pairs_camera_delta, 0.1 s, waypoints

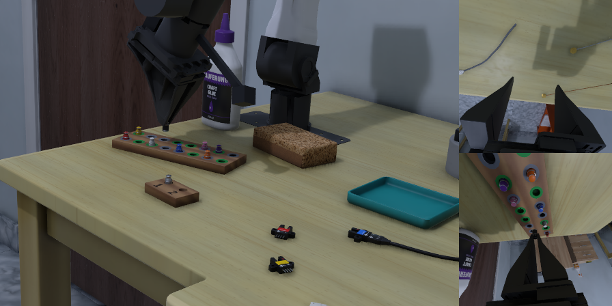R -85 -49 1046, -47 72 51, -54 22 -81, 8. L 272 66 535, 0 95 30, 70 21 -68, 75. Camera 337, 5 -95 -32

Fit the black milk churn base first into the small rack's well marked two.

R: position x=+7 y=+12 z=-40 rotation rx=+0.2 ry=+0.7 rz=+0.2 grip=-3 | L: position x=+0 y=+0 z=+0
